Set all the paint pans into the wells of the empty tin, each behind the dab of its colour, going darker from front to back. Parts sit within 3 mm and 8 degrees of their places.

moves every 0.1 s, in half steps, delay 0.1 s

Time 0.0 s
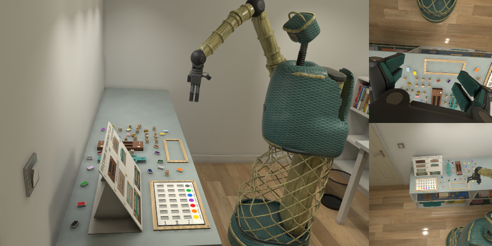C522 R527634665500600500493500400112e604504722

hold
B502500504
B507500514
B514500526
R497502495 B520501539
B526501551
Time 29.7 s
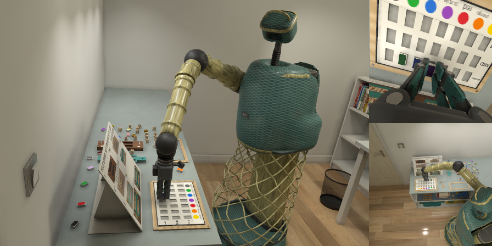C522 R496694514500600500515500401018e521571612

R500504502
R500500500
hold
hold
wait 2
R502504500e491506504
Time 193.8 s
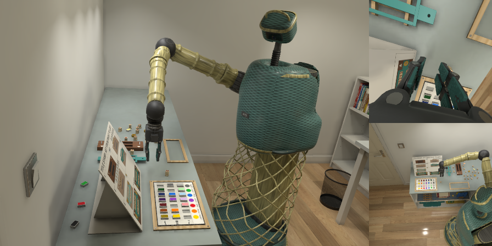C522 R477680572500600500599500516034e480569680

R424500600e487506593
R422500601e490506594
R424500602e493510590
R424500602e496512587
R424500602e501512584
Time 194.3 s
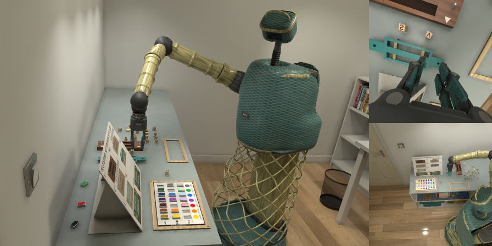C522 R455680599500600499599500515034e476570707

R425498598e502516578
R427500594e503518572
R430500593e506514566
R430500591e507514560
R431500585e506514552
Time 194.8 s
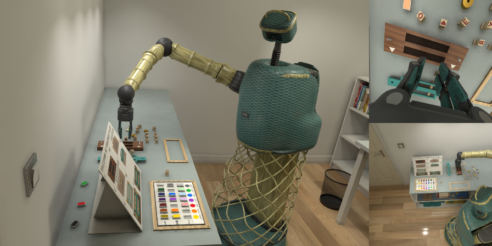C522 R432680629500600499599500515034e477575732

R431502575e503518539
R431504564502502500500e501518527
R435510555e499522518
R440514550
R449522541
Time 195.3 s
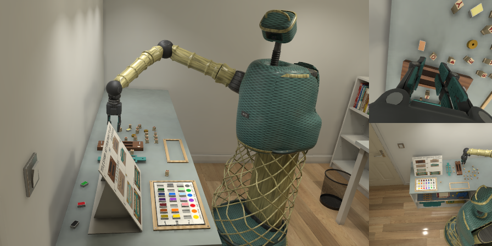C522 R415681646500600500599500514034e477580739

R462526529
R477528516
R489526506
R497522504
R500514500500500500500
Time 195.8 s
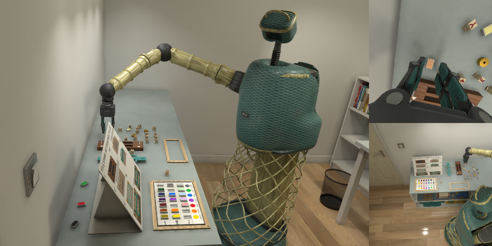C522 R405689653500600500599500514034e476585739

R502508498
R502504498
hold
hold
hold
hold
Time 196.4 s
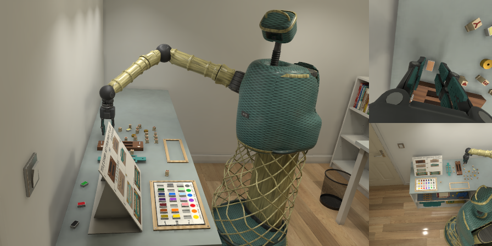C522 R405691653500600500599500514034e476586739

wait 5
R500512498500496500493
R500526498500492500500e494518497
R500532498e494520497
R500528500e495516495
R502518498
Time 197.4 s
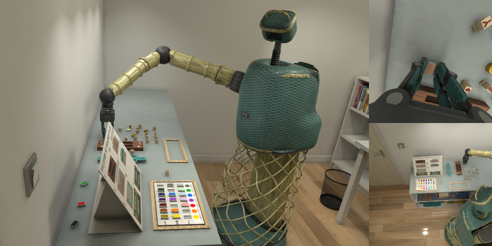C522 R405697653500600500598500518027e475588738

R502510498
hold
hold
R500498500500500500473
hold
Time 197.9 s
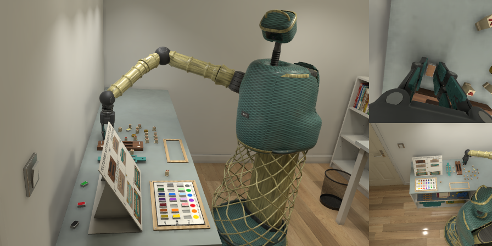C522 R405699653500600500598500518027e474590738

hold
hold
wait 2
R500490498
R502482498
R502470498
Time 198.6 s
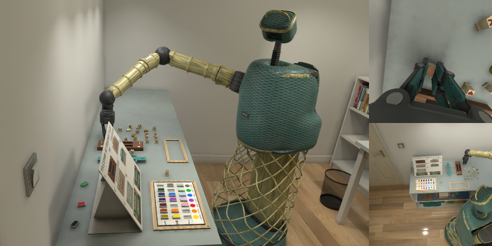C522 R405698653500600500598500518018e474589738

R505462497
R515450486500506500500
R527444475500512500500e509468504
R545446456502518500500e507470495
R562456440502522500500
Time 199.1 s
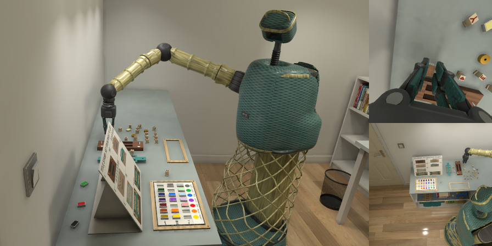C522 R408687650500600499599500513018e476583739

R573470428500524500500
R578484419500526498500e500470459
R580492411500526498500e496478446
R577498407500526498500e496478436
R577500403498528500500e497474428
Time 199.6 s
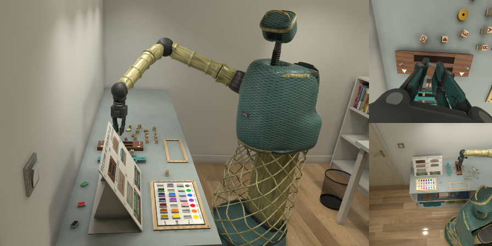C522 R428680631500600500599501490018e477574730

R577498403498528500500e500474425
R580498401498528500500e501478419
R578498401500528500500e504480415
R578498401500528500500e506480412
R578500399498528500500e511482408
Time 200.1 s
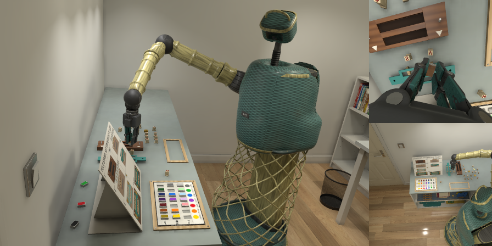C522 R451680601499600500592501461018e478566702

R577500403498528500500e515482409
R580498401498528500500e518484406
R578498401500528500500e522486404
R577500403500528500500e526490403
R577498403498528500500e530490404
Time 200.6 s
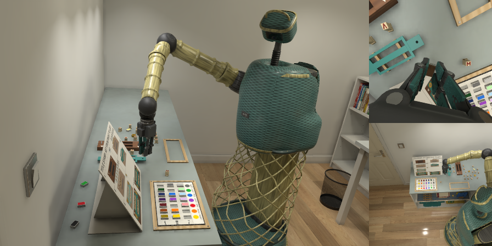C522 R471680577499600500580501440018e482563681

R577496403498528500500e534492405
R577498403498528500500e539496403
R575500404498528500500e542498406
R575500406498526500500e543500410
R572500412500526500500e545504415
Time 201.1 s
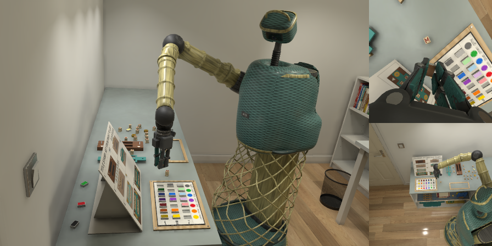C522 R492680550500600500560500420018e493561654

R569498413500526500500e546508417
R567500413498524500500e549508422
R561500412498524500500e551512424
R553502414498522502500e549520426
R543506414498522502500e546528429
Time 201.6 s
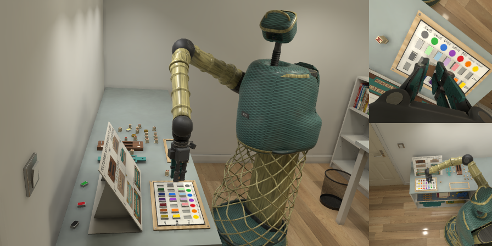C522 R511680526500600500540500408018e506563631

R534512419498520500500e543534433
R526522426498518500500e540540438
R519530432498518502500e535548444
R512538449500516502500
R506540467500512500500
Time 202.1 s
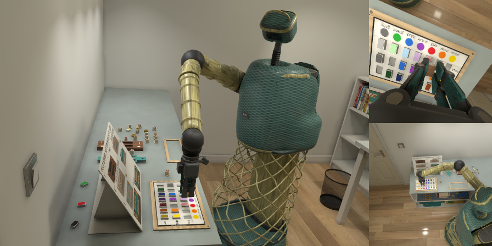C522 R520685505500600500521500402018e518574613

R501538482498506500500
R499532494
R500522500
R500514500
R500508500
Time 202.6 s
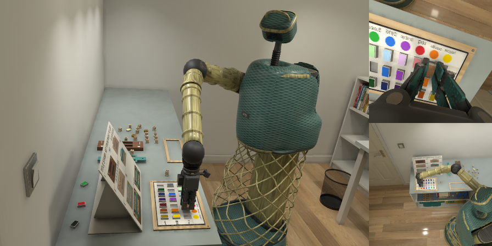C522 R521694500500600500516500401018e521582608

hold
hold
hold
R500500500
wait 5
R500500502
hold
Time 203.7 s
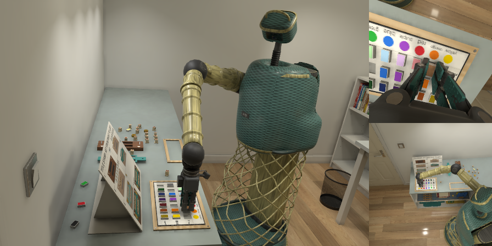C522 R521695500500600500516500401018e521582607

hold
R500500500
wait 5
R500504500
R500508498
R500510498
R500510500
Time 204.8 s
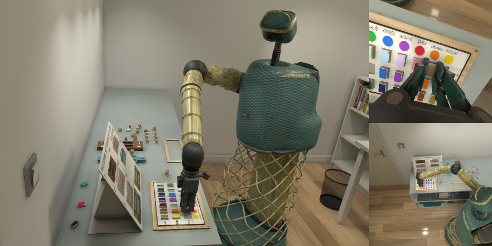C522 R521696500500600500516500401018e521583607

R500510500
R500508500500502500500
R500510500
hold
hold
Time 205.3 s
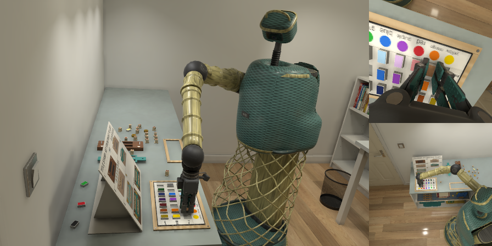C522 R521697500500600499515499401018e521584607

R498506500
R498504498
hold
R500504498
R502504498
R504504499
R504504501
R504504503e493504503
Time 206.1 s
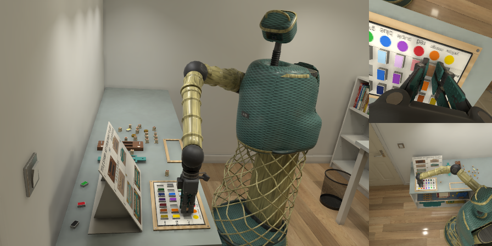C522 R521697499500600500515500401018e521584607

hold
R499498504
hold
R498498502
R496500499
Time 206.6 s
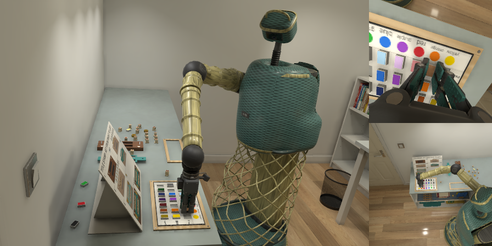C522 R521698500500600499515499401018e520584607

hold
R500500498
R502502498
hold
R502502500
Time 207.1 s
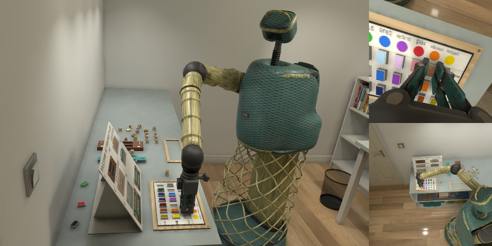C522 R521698500500600500515500401018e521585607

hold
hold
R500502500500500500510
R500502500500500500505
hold
hold
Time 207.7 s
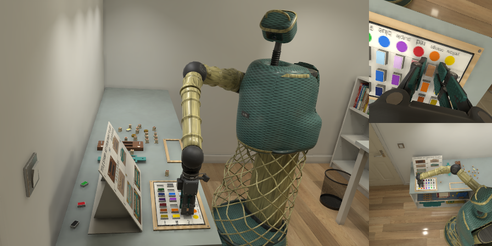C522 R521699500500600500515500401028e521585607

hold
hold
hold
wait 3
R500492500
R500484500
